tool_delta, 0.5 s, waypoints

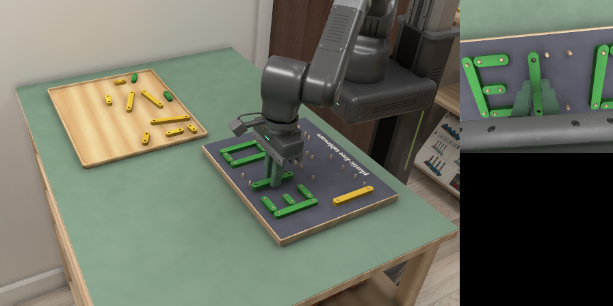R 109 615 759, 0 100 1, -47 -1 88, 13. Base. Camera 654, 2 59 81, 100 -3 0

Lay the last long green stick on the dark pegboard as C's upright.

R499500505500500500511 B500500500
